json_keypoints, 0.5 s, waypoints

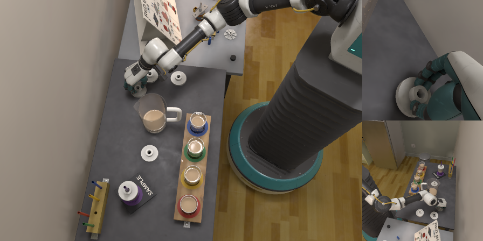R 379 -649 38, 0 0 -100, 86 -51 0, 22, tips 16 28 124, 24 64 125, 7 65 126, -10 40 60, -21 40 54. Base. Camera 791 -155 1275, -30 -20 -93, -56 83 0
{"arm": {"points": [378.6, -649.1, 157.9, 360.9, -638.4, 37.8, 396.9, -660.0, 37.9], "thumb": [15.6, 27.9, 124.0], "index": [24.0, 64.4, 125.2], "middle": [6.8, 65.3, 125.6], "ring": [-9.6, 40.1, 60.5], "little": [-20.7, 39.7, 54.3]}, "base": [0.0, 0.0, 0.000]}

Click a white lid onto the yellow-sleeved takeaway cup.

{"arm": {"points": [409.0, -640.8, 267.9, 397.5, -633.7, 147.8, 421.3, -648.0, 147.9], "thumb": [15.5, 37.9, 122.0], "index": [22.6, 59.3, 124.2], "middle": [5.6, 59.3, 123.6], "ring": [-10.5, 41.2, 56.2], "little": [-21.0, 40.5, 51.7]}, "base": [0.4, 0.1, 0.000]}
